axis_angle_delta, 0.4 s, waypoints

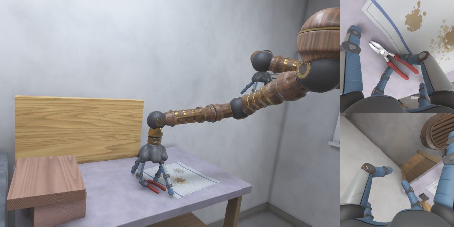R 714 -401 1300, 0 0 -100, 0 100 0, 45, tips 0 -32 179, 146 0 158, 0 32 179, -146 0 158. L 589 486 905, 0 0 -100, 22 -97 0, 40, tips 0 28 179, 125 0 173, 0 -32 179, -127 0 172. Camera -236 1004 1385, 80 -57 -16, -56 -82 11

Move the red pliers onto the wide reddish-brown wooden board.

right position: 0.0 0.0 0.0; rotation: 0.01 -0.96 -0.26 0.1; gripper: 4.5; thumb: 0.0 -0.1 0.0; index: 0.0 0.0 0.0; middle: 0.0 0.0 0.0; ring: 0.0 0.0 0.0
left position: 0.0 0.1 0.9; gripper: 2.6; thumb: 0.0 -3.3 -2.0; index: -0.5 0.0 0.3; middle: 0.0 4.6 -3.1; ring: 0.5 0.0 0.2
